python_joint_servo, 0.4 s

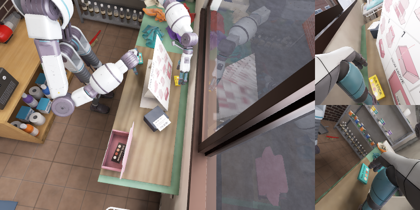R joints 19 40 -26 129 72 -74 -62, 423 -79 919, 24 18 -95, -24 96 12, 119, tips 21 -18 150, 30 134 152, 5 134 152. L joints 85 20 -92 72 100 -46 -33, 742 -105 916, -5 -2 -100, -24 97 0, 109, tips 21 7 153, 29 -123 155, 6 -123 154. Torso joints 550. Base. Camera 588 -882 1949, 3 44 -90, 98 15 11
right.servo_j([0.326, 0.702, -0.454, 2.247, 1.253, -1.295, -1.084])
right.gripper.move(0.119)
right.move_thumb(0.021, -0.018, 0.150)
right.move_index(0.030, 0.134, 0.152)
right.move_middle(0.005, 0.134, 0.152)
left.servo_j([1.483, 0.349, -1.607, 1.257, 1.746, -0.807, -0.569])
left.gripper.move(0.109)
left.move_thumb(0.021, 0.007, 0.153)
left.move_index(0.029, -0.123, 0.155)
left.move_middle(0.006, -0.123, 0.154)
torso.move(0.550)
base.move(0.000, 0.000, 0.000)

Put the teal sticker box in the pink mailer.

right.servo_j([0.393, 0.587, -0.586, 2.261, 1.072, -1.342, -1.015])
right.move_index(0.030, 0.134, 0.151)
left.servo_j([1.484, 0.350, -1.607, 1.259, 1.746, -0.806, -0.568])
left.move_index(0.029, -0.122, 0.155)
